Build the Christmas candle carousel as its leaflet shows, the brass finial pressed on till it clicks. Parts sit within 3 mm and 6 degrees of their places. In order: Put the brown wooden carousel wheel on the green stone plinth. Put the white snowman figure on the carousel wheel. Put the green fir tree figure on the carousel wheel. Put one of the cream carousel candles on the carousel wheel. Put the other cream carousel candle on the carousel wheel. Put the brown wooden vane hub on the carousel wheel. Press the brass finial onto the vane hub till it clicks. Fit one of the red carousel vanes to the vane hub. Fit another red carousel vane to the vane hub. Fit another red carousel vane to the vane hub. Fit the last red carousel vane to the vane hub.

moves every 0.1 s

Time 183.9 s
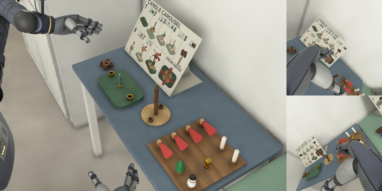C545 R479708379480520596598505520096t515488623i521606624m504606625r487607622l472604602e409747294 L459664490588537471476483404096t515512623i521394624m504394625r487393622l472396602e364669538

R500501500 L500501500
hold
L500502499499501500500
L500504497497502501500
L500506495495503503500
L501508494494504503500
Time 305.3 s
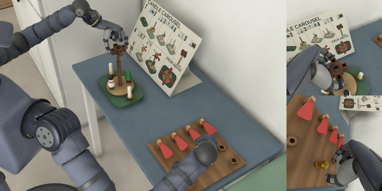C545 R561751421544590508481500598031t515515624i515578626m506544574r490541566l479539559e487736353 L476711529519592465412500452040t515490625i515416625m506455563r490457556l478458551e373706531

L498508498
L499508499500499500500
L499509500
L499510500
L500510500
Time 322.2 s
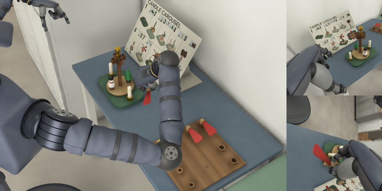C545 R506724483522591536403516517002t515535624i516558626m507545563r490543556l478542551e519711395 L407703561527590466406517470059t515503625i515403625m506456574r490460566l478461560e320711532

R472481532500520501500
R472481531500519501500
R471482531500519500500
R471483532500520500500
R471483533500520500500
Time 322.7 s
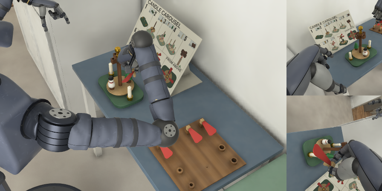C545 R491713500533591525415516551001t515535624i516558626m507545563r490543556l478542551e518709417 L407703561527590466406517470059t515503625i515403625m506456574r490460566l478461560e320711532

R472483533500519501500
R471485533501519501500
R471487533501520500500
R471490533500519500500
R474498530500516500500
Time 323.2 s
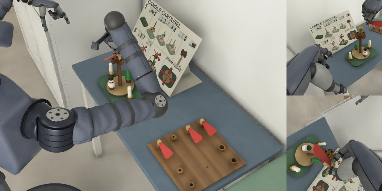C545 R478706516539591513436516575001t515535624i516558626m507545563r490543556l478542551e510702442 L407703561527590466406517470059t515503625i515403625m506456574r490460566l478461560e320711532

R479506524500513500500
R487513515501508500500
R494514507501503500500
R499510501
hold
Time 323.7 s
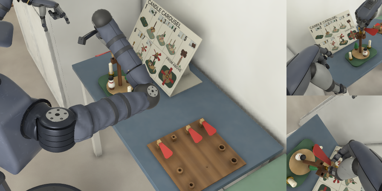C545 R470709525540591507450516585001t515535624i516558626m507545563r490543556l478542551e504703449 L407703562527590466406517470059t515503625i515403625m506456574r490460566l478461560e320711532

R500502500
hold
hold
hold
R500501498502500501500
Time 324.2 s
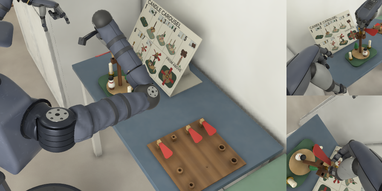C545 R470710526540591507449516585001t515535624i516558626m507545563r490543556l478542551e505703449 L407703562527590466406517470059t515503625i515403625m506456574r490460566l478461560e320711532

R501502498504500502500
R501504498504500503500
R501506498503501503500
R501507498
R500508499501500500500
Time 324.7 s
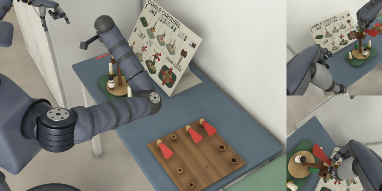C545 R470712525537592512450509586001t515535624i516558626m507545563r490543556l478542551e506707445 L407703562527590466406517470059t515503625i515403625m506456574r490460566l478461560e320711532

R500509500
R500510500
R500510500
R500510500
hold
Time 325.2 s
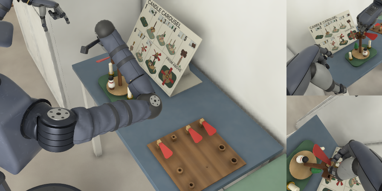C545 R470716525537592512449509586001t515535624i516558626m507545563r490543556l478542551e506709444 L407703562527590466406517470059t515503625i515403625m506456574r490460566l478461560e320711532

hold
hold
Rt502508497i502491497
R500501500500500501500t501503499i501497499
Rt500499500i500501500
R500501500500500500500t499498500i499502500
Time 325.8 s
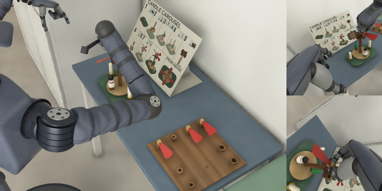C545 R470717525536592512449508586003t515534624i516559626m507545563r490543556l478542551e506710444 L407703562527590466406517470059t515503625i515403625m506456574r490460566l478461560e320711532

R500495499t500497500i499503500
R500487499t500496500i499504500
R501478498500498500500t500489500i499511500m500499505r500498504l501498503
R503473494500495499500t500489500i500511500m500499504r500499503l500499503
R508474485500491499500m500499508r500498507l501498505
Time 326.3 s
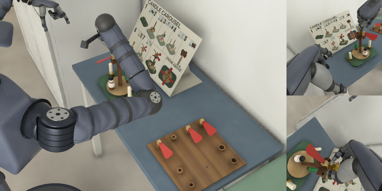C545 R471708524536592514446509584017t515524624i515569626m507544566r490542558l478541553e507705445 L407703562527590466406517470059t515503625i515403625m506456574r490460566l478461560e320711532

R515482475499487500500m499500506r500499504l500499503
R521493466499484500500m499500506r500500504l500500502
R524502461500482499500r500500502l500500502
R524509459500481499500m500500502r500500502
R524514459499480499500r500500502
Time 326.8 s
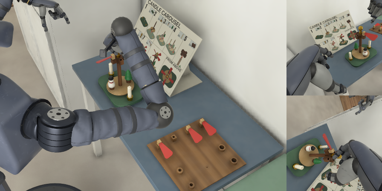C545 R481704506532592524424510565023t515521624i515573626m506543573r490541564l478540557e515706428 L407703561527590466406517470059t515503625i515403625m506456574r490460566l478461560e320711532

R524517460498480499500m500500501r500500502l500500502
R524518461499481500500r500499501
R523519461499481500500r500499501
R523520461499481499500l501499501
R523520461499481499500
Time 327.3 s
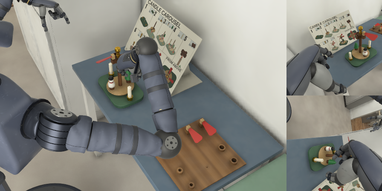C545 R493713485523591533407512534023t515520624i515573626m506543574r490540566l478540560e519710402 L407703561527590466406517470059t515503625i515403625m506456574r490460566l478461560e320711532

R524521462499481499500
R524522462499481499500
R523523462499481499500
R523524463499481499500
R522525464500481499500
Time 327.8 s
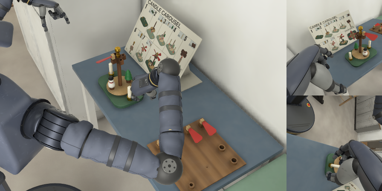C545 R504724465512591539401514499023t515520624i515573626m506543574r490540566l479539560e518706378 L407703561527590466406517470059t515503625i515403625m506456574r490460566l478461560e320711532

R521526465500481499500
R521528466499480499500
R519532469499480499500e496481481
R517535473500481499500e497482486
R514538479500483499500e498494493
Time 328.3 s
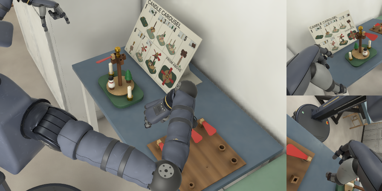C545 R513738449500591542407515467023t515520624i515573626m506543574r490540566l479539560e515696366 L407703561527590466406517470059t515503625i515403625m506456574r490460566l478461560e320711532

R510539485500485499500e499508500
R505532491500490500500e499512502
R502521496
R501511499500499499500
hold
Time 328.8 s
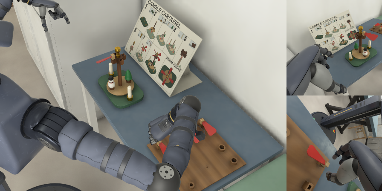C545 R517753443492591542415516450023t515520624i515573626m506543574r490540566l479539560e514700366 L407703561527590466406517470059t515503625i515403625m506456574r490460566l478461560e320711532

hold
hold
R499506501t500504500i500495500
R499512501t500505500i500494500
R499515500i500494500
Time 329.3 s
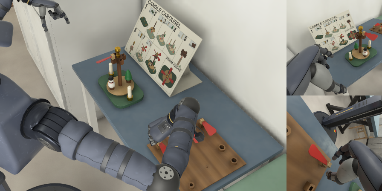C545 R517756443493591541415516450017t515524624i516569626m506543574r490540566l479539560e514701366 L407703561527590466406517470059t515503625i515403625m506456574r490460566l478461560e320711532

R500514500t500504500i500494500
R500509500t500504500i500494500
Rt500504500i500494500
Rt500504500i500493500
Rt500504500i500493500
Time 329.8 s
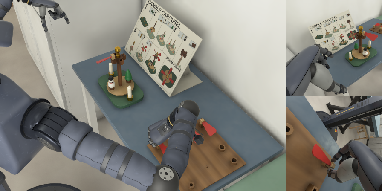C545 R517759443493591541415516450008t515529624i516561626m506543574r490540566l479539560e514703366 L407703561527590466406517470059t515503625i515403625m506456574r490460566l478461560e320711532

Rt500504500i501493500
Rt500504500i501493499
Rt500501500i501496499
Rt500505498i501492497m500500499r500500499l500500499
Rt501510497i502489496m500500497r500500497l500500497
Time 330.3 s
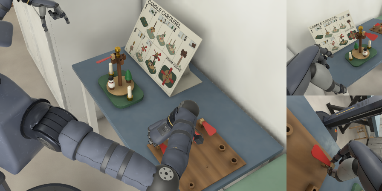C545 R516759443493591541415516450004t515531625i516556626m506543574r490540566l479539560e514703366 L407703561527590466406517470059t515503625i515403625m506456574r490460566l478461560e320711532

Rt501512496i502487495l501500497
Rm500500497r500500497
Rt501512497m500500497r500500497l501501497
Rm500500497e499506501
Rm500500497r500500497e497514501
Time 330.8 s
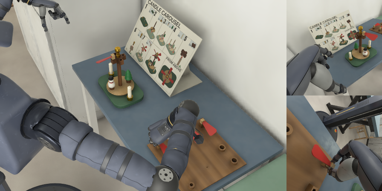C545 R516759443493591541415516450003t515532624i516555626m506544569r490540561l479540555e514704366 L407703561527590466406517470059t515503625i515403625m506456574r490460566l478461560e320711532

R500501500m500500497r500500497l500500498e496519503
Re494522502
Rm500500497r500501497l500500498e495519503
hold
Rm500500497l500501498
